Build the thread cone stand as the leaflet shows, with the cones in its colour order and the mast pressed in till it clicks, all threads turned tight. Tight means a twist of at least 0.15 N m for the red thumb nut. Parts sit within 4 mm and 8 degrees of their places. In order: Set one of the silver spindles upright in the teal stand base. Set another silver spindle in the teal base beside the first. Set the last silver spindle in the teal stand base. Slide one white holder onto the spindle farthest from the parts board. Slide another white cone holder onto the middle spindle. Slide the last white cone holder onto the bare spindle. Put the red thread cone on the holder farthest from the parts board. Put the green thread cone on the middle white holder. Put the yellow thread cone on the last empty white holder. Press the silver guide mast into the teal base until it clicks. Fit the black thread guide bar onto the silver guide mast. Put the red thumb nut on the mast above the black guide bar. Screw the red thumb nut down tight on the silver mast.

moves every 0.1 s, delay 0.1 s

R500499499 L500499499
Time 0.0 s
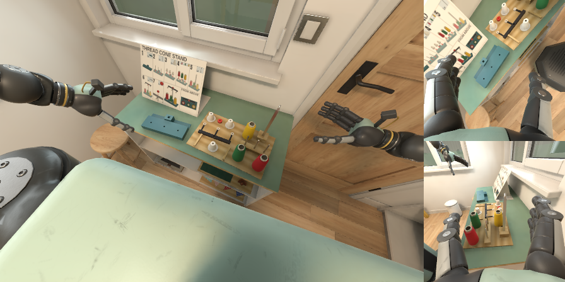C560 R596595325414514549549498587126t500425645i523574647m500574647r477574647e637582214 L424590338552574541520536409126t500576645i523426647m500426647r477426647e361540237

Ri500503499r500503499
Ri500511495r500511495
Ri500517491r500517491
Ri500519489r500519489
Ri500517489r500517489
Ri500512491r500512491
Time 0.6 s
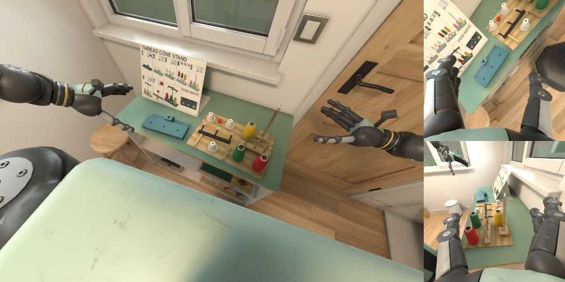C560 R596595325414514549549498587126t500425645i523591638m500574647r477591638e637582214 L424590338552575541520536409126t500576645i523426647m500426647r477426647e361540238

Ri500509493r500509493
hold
hold
R499498499 L499498499
R499493499e500494500 L499493499e500494500
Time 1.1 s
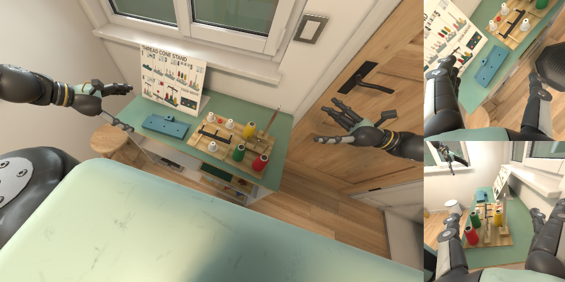C560 R596595325414514549549498587126t500424645i523603629m500574647r477603629e637582214 L424590338552575541520536409126t500576645i523426647m500426647r477426647e361540238

R500487499e500487500 L500487499e500487500
R500481499e500482501 L500482499e500482501
R500477499e500480501 L500477499e500480501
R500475499e500479500 L500475499e500480501
R500478499e500480500 L500478499e500480501
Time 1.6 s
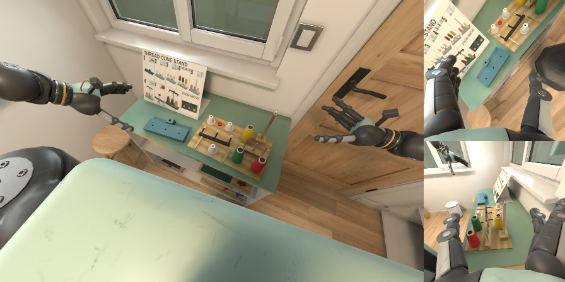C560 R596594325414514549549498587126t500424645i523603629m500574647r477603629e637583214 L424588338552575541520536409126t500576645i523426647m500426647r477426647e361540238

R499480499e500481500 L500480499e500481501
R500479499e500481501 L500480499e500481501
R500480499e500481501 L499481499e500481500
R500480499e500481500 L499480499e500481500
R499481498e500482500 L500481499e500482501
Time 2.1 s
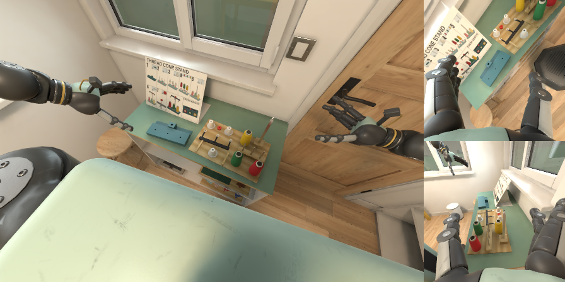C560 R596593325414514549549498587126t500424645i523603629m500574647r477603629e637583214 L424588338552575541520536409126t500576645i523426647m500426647r477426647e361540238

R499480498e499482501 L500481499e500481501
R500480499e499480501 L500480499e500479501
R500479499e500478501 L500478499e500478500
R500479499e500478500 L500479499e500479500
R500478499e500479500 L499478499e500479500
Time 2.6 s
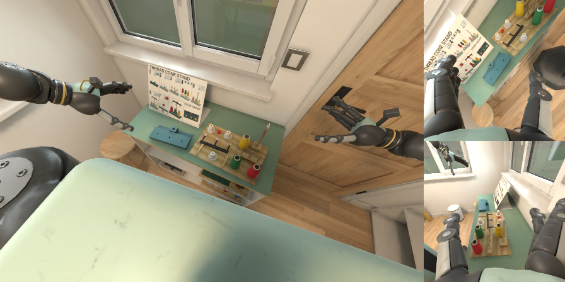C560 R596593325414514549549498587126t500424645i523603629m500574647r477603629e637583214 L425588338552575541520536409126t500576645i523426647m500426647r477426647e361541238

R500480499e500480501 L499480499e500480500
R499481499e500481501 L500481499e500481501
R499483499e500481501 L500483499e500481501
R500489499e499485501 L500489499e500485500
R500495499
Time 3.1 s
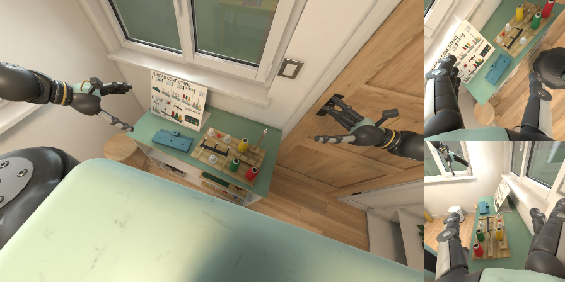C560 R596594325414514549549498587126t500424645i523603629m500574647r477603629e637583214 L424589338552575541520536409126t500576645i523426647m500426647r477426647e361540238

hold
hold
hold
hold
B500502500
B500507500
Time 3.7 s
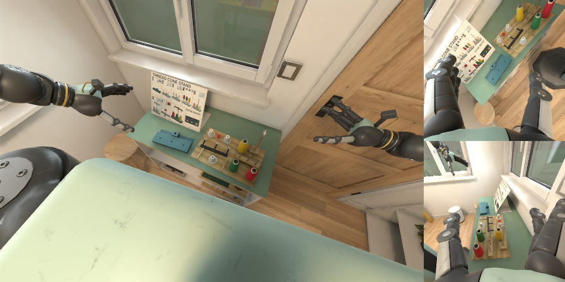C560 R596595325414514549549498587126t500424645i523603629m500574647r477603629e637583214 L424590338552575541520536409126t500576645i523426647m500426647r477426647e361540238

B501514500
B501522500
B501529500
B501536499
R497498499 L497500499 B501543499
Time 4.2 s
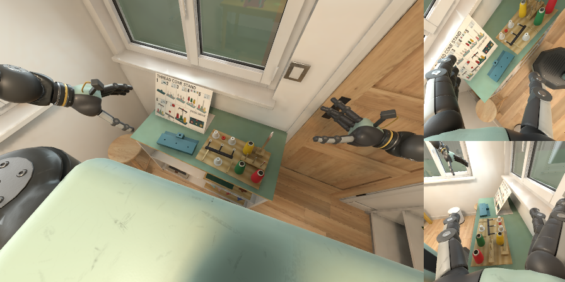C559 R596595326414514549549498587126t500424645i523603629m500574647r477603629e638583214 L424590338552575541520536409126t500576645i523426647m500426647r477426647e362540237

B502548500
B502553500
B502557499
B502562499
B502565500
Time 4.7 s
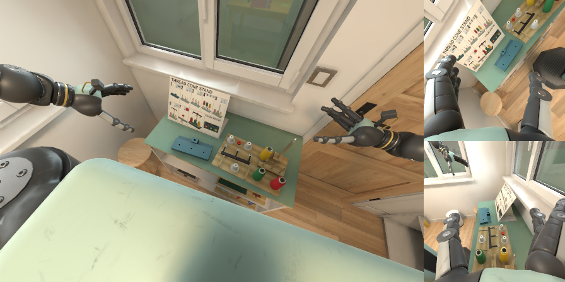C559 R596595325414514549549498587126t500424645i523603629m500574647r477603629e640582213 L424590338552575541520536409126t500576645i523426647m500426647r477426647e364540236

B502567500
B502569499
B503568499
B503568500
B502567500
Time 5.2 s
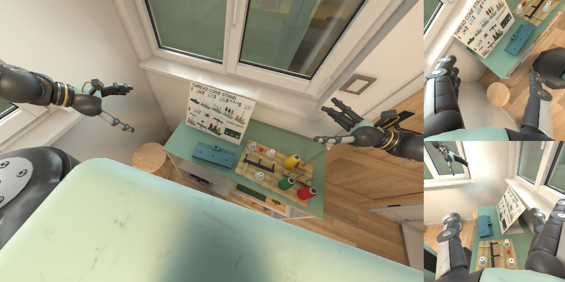C560 R596595325414514549549498587126t500424645i523603629m500574647r477603629e641582213 L425590338553574541520536409126t500576645i523426647m500426647r477426647e365540236

B502566499
B502562499
B502560499
B502553500
B502549500
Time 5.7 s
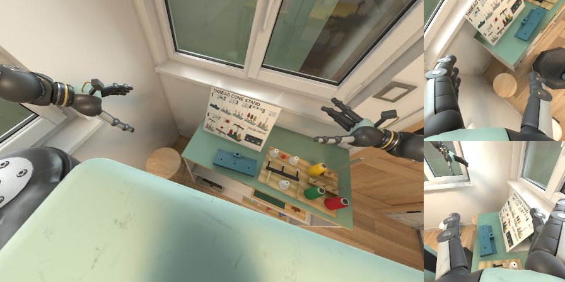C560 R597595325414514549549498587126t500424645i523603629m500574647r477603629e638582214 L425590338553574541520536409126t500576645i523426647m500426647r477426647e362540237

B502543500
B501537499
B501531499
B501524500
B501516500
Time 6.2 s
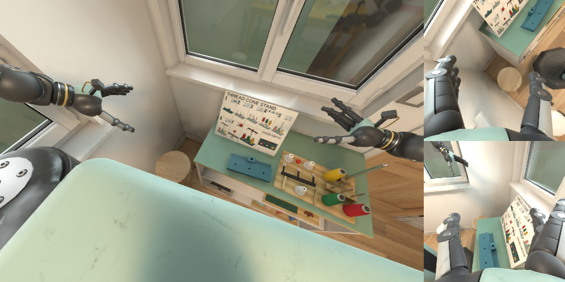C560 R597595325414514549549498587126t500424645i523603629m500574647r477603629e639582213 L425590338553574541520536409126t500576645i523426647m500426647r477426647e363540237

B500508500
hold
hold
hold
hold
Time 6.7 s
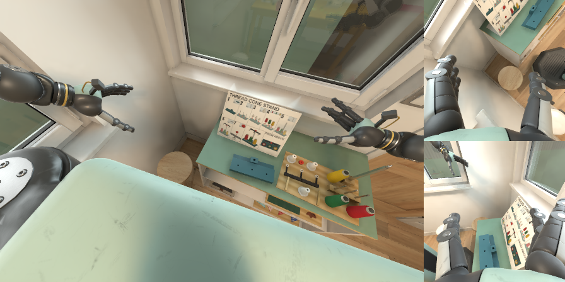C559 R596595325414514549549498587126t500424645i523603629m500574647r477603629e636582214 L424590338552575541520536409126t500576645i523426647m500426647r477426647e361540238

hold
R505504496499503499500t500502500m500499500
R513510491498506498500t500505500m500495500
R519515486498508497500t500508500m500492500
R522517484497510497500t500510500m500490500
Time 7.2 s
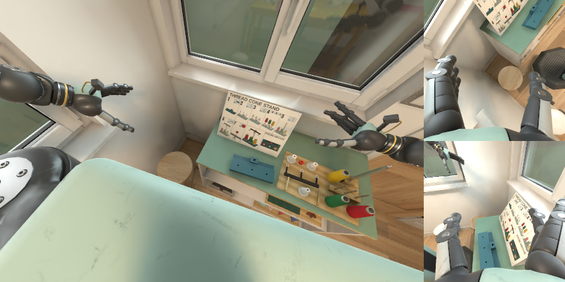C560 R600598323417517554554498584125t500428645i523603629m500570647r477603629e637582210 L424590338553575541520536409126t500576645i523426647m500426647r477426647e362540237

R524519484497511497500t500510500m500490500
R526521484496511496500t500509500m500489500
R527522483496512496500t500507499m500489499
R527522483496513497500t500506499m500489499
R527522482495513497500t500506500m500490500
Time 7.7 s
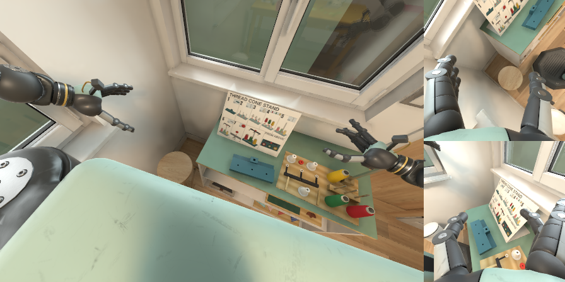C559 R615610315432526569571499570096t500441645i523603629m500554647r477603629e634580195 L424590338552575541520536409126t500576645i523426647m500426647r477426647e361540238

R527521482495512497500t500507500m500489500
R526522483496512497500t500508500m500489500
R526522484496512497500t500509500m500488500
R526522483495512498500t500509500m500488500e491502484
R527522483495512498500t500509500m500488500
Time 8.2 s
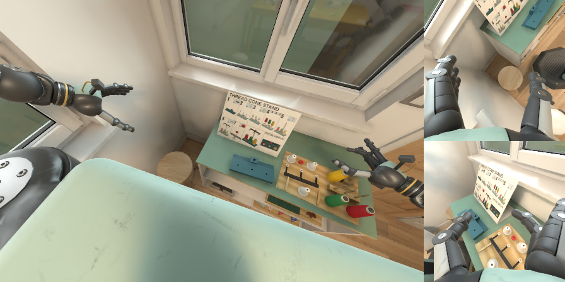C559 R630623306451535580585501552071t500450645i523603629m500538646r477603629e628584183 L424590338552575541520536409126t500576645i523426647m500426647r477426647e361540238

R527522483495512498500t500509500m500488500
R526522483494512498500t500509500m500488500
R526522484494512498500t500509500m500489500
R527522484495513498500t500510500m500495500
R526523483495513498500t500511500m500496500
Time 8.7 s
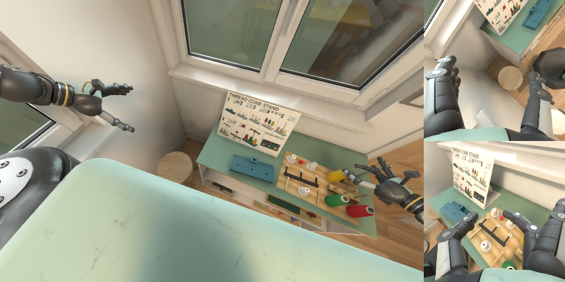C559 R647637297474546585596502528040t500463645i523603629m500521647r477603629e622587175 L425590338552575541520536409126t500576645i523426647m500426647r477426647e361540238

R526521484495512498500t500512500
R527522484494512499500t500513499
R527522484494513499500t500504499m500494499
R526522484494513499500t500512496i500497502m500481493r500497502e496503496
R526522484495512499500t500502500i500499500m500501500r500499500e497502498
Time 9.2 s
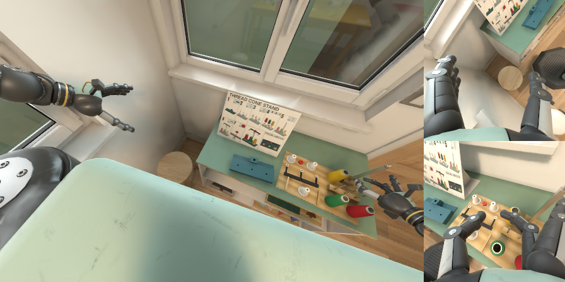C559 R661648289493554584600502507024t500475645i523603629m500517646r477603629e618589173 L424590338552575541520536409126t500576645i523426647m500426647r477426647e361540238

R526522484495512499500t500501500i500500499m500502501r500500499
R526522485495512500500t500501501i500502498m500510503r500502498
R526522485494513500500
R526521485494512500500t500502501i500500501r500500501
R523518487495511500500i500501500r500501500
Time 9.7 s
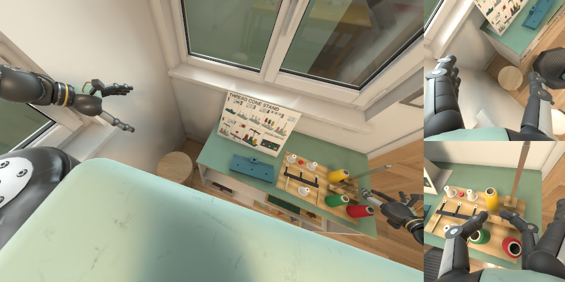C559 R678663279513563576598501482021t500479644i523603629m500518646r477603629e617593175 L425590338552575541520536409126t500576645i523426647m500426647r477426647e361540238

R520515489496509500500
R515513491497507500500
R512511492497506500500
R509507495498505500500
R506504496499503500500
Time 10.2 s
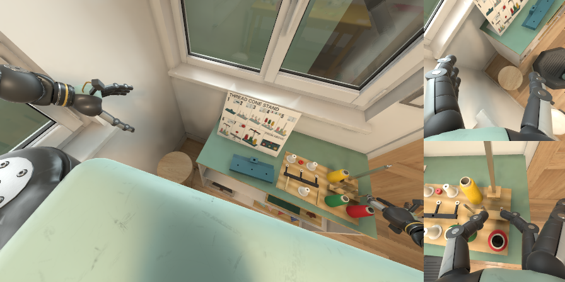C559 R686669275522567570595500470021t500480645i523603629m500518646r477603629e617595177 L424590338552575541520536409126t500576645i523426647m500426647r477426647e361540238

hold
hold
hold
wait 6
R503507503499501500500
R507516507
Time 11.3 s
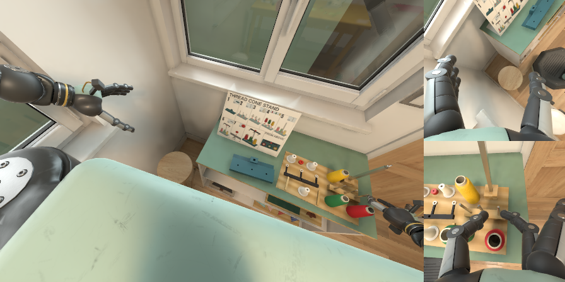C559 R688671275524568569595500468021t500480645i523603629m500518646r477603629e617596179 L425590338552574541520536409126t500576645i523426647m500426647r477426647e361540238

R509520510499500500500
R508522511
R505517510499500500500
R502511507
R500504503
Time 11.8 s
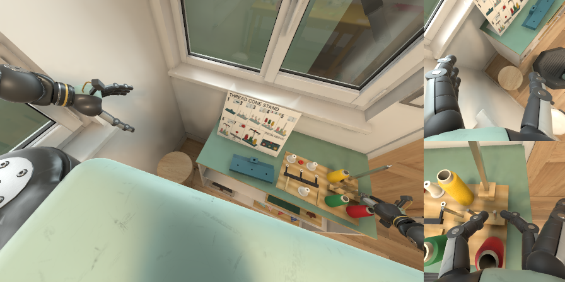C559 R692681280523569568595499468021t500480645i523603629m500518646r477603629e620599188 L424590338552575541520536409126t500576645i523426647m500426647r477426647e361540238

hold
hold
hold
Rt500502500m500499501
R500500500500501501500t500506500m500496501
R500500500500500500500m500495500
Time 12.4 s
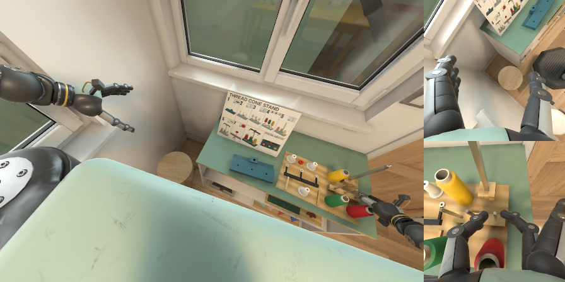C559 R692682280524570568595499468020t500481645i523603629m500518647r477603629e620600190 L424590338552575541520536409126t500576645i523426647m500426647r477426647e361540238

Rt500506500m500494500
R499499499500500500500t500506500m500494500
Rt500506500m500494500
Rt500506500m500494500
Rt500502499m500497498
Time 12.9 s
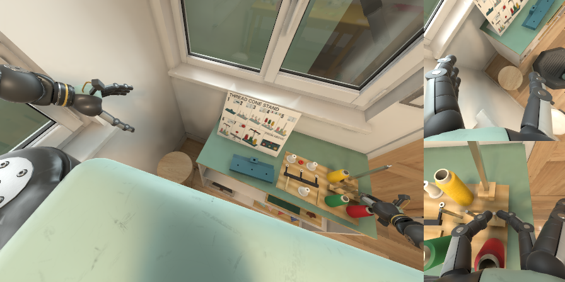C559 R692682280524570568595500468006t500488645i523603629m500511647r477603629e620600190 L424590338552575541520536409126t500576645i523426647m500426647r477426647e361540238

Rt500504498i500498502m500492496r500498502
Rt500505497i500494505m500489495r500494505
Ri500492507m500490496r500492507
Rt500506497i500493506m500490496r500493506
Ri500494505r500494505
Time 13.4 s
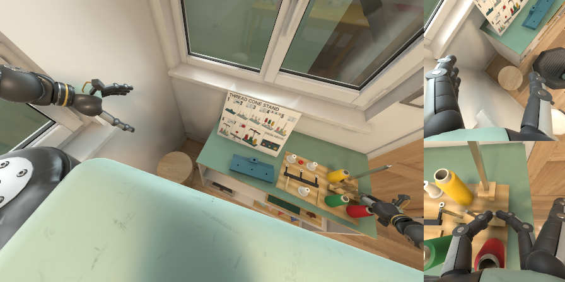C559 R692682280523570568595500468004t500489645i523598633m500510647r477598633e620600189 L424590338552575541520536409126t500576645i523426647m500426647r477426647e361540238

Ri500494504r500494504
R500497499
R500489499e503493494
R498479499i500495503r500495503e504489488
R492471498500499500500i500494503r500494503
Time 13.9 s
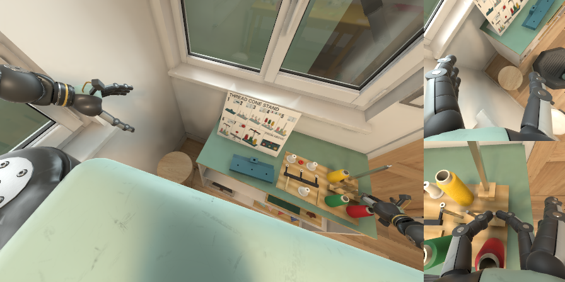C559 R692680280523570568595500468003t500489645i523590639m500510647r477590639e620599188 L424590338552575541520536409126t500576645i523426647m500426647r477426647e361540238

R484467496499497500500
R473465497499496500500i500495503r500495503
R463466501499495500500i500495502r500495502
R457470508500494500500
R457476515502493500500e493496486
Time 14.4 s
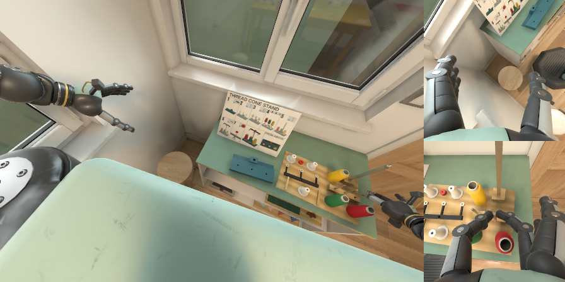C559 R680663280520571568596499473003t500489645i523583643m500510647r477583643e618592176 L424590338552575541520536409126t500576645i523426647m500426647r477426647e361540238

R456482519502493500500
R455486521502493500500
R454492522502494500500
R452495521502494500500e494507500
R451498520501494500500e495506501
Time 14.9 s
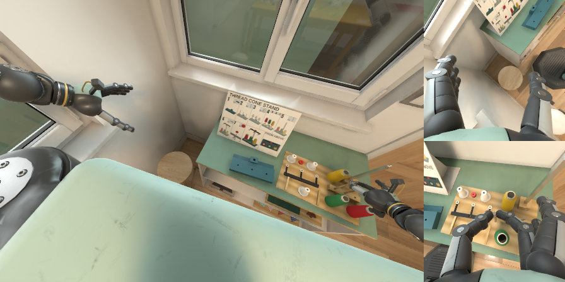C559 R655654290512569572599499484003t500489645i523580644m500510647r477580644e614593171 L425590338552575541520536409126t500576645i523426647m500426647r477426647e361540238

R450500519501494500500e494509503
R450502518501494500500e494511505
R450504517501494501500
R451505516501494501500
R451506515500494500500
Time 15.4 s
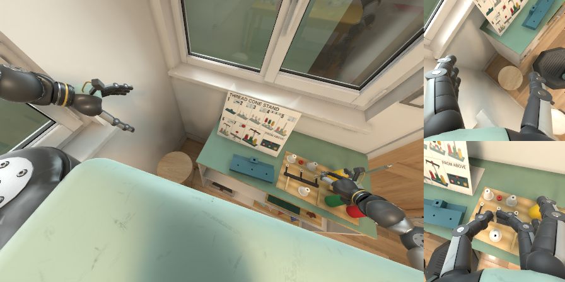C559 R628655301504568574600500495003t500489645i523580644m500510647r477580644e611599173 L425590338552575541520536409126t500576645i523426647m500426647r477426647e361540238

R451507515500494500500
R450508515500494500500
R451508514500495500500
R451508514500495500500e487518513
R450509514500494500500e485519515
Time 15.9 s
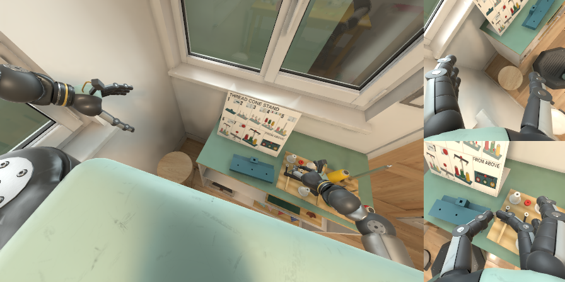C559 R600659309496568573600499506003t500489645i523580644m500510647r477580644e604609179 L425590338552575541520536409126t500576645i523426647m500426647r477426647e361540238

R451509514500494500500e481520516
R452509514500495501500
R451510514500495501500
R451510514500495500500
R451510514500494500500
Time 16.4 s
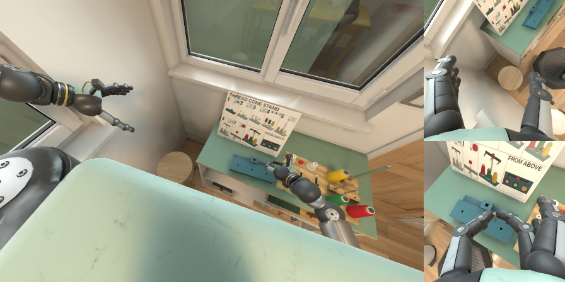C559 R570665318488568572599500517003t500489645i523580644m500510647r477580644e590622189 L425590338552575541520536409126t500576645i523426647m500426647r477426647e362540238

R453510514500494500500
R456510513500495500500e480512517
R463508511500496500500e484509515
R471506508500497501500e486507512
R480504505500498501500e490505508
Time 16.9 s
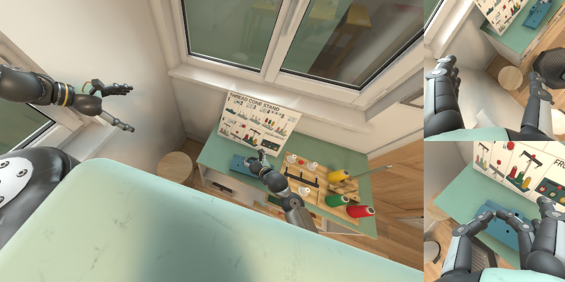C560 R548670325482569570597499526003t500489645i523580644m500510647r477580644e581627197 L425590338552575541520536409126t500576645i523426647m500426647r477426647e362540238

R488502502
R494501501
hold
R501499499
hold
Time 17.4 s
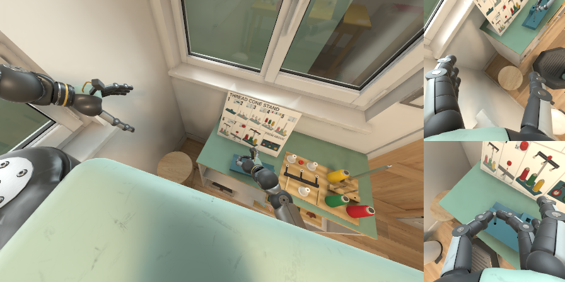C559 R541672327480569570596500527003t500489645i523580644m500510647r477580644e578629199 L425590338552575541520536409126t500576645i523426647m500426647r477426647e362540238

hold
hold
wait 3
R502500499
hold
hold
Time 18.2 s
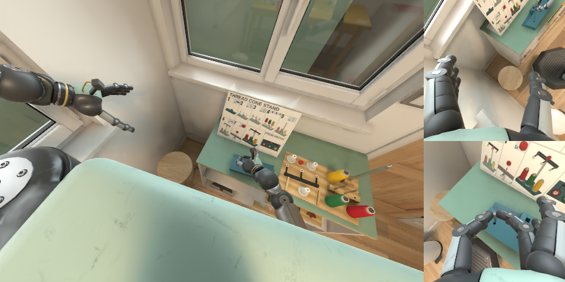C559 R542672327480569570596500527003t500489645i523580644m500510647r477580644e578629199 L425590338552574541520536409126t500576645i523426647m500426647r477426647e362540238

hold
R499502498500499499500
R497506497500499498500
R497506497501500498500
R498504498
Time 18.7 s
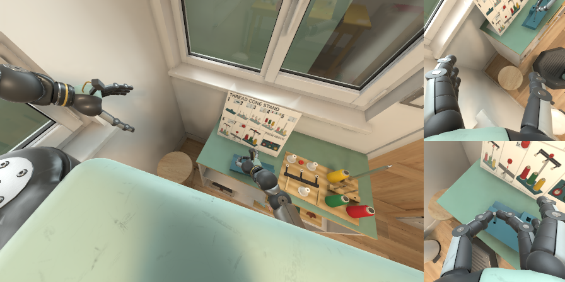C560 R541674326481569570596498528003t500489645i523580644m500510647r477580644e578629199 L425590338552575541520536409126t500576645i523426647m500426647r477426647e362540238

R499502499
R500500499500500499500
hold
hold
hold
R501500499
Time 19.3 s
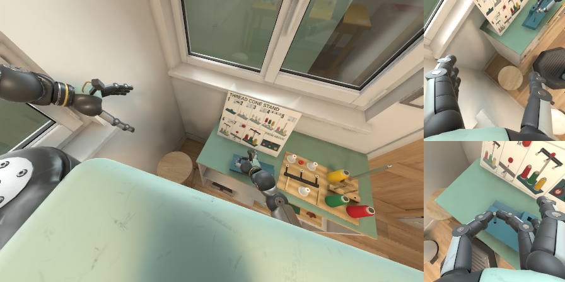C559 R540674326482569570596497528003t500489645i523580644m500510647r477580644e577629199 L425590338552574541520536409126t500576645i523426647m500426647r477426647e362540238

R501501497
R501502497
R501502498
R501502498
R501502499
